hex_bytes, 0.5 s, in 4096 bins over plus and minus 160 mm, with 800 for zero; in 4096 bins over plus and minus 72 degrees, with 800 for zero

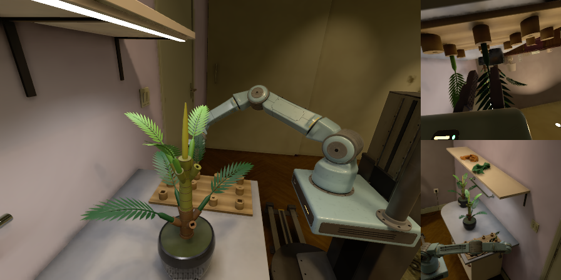R -43 432 832, 2 56 -83, 100 0 3, 23. Base. Camera 1313, 1 38 92, 100 -3 0

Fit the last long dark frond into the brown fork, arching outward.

8077F49747E57F17E5AEB800800800
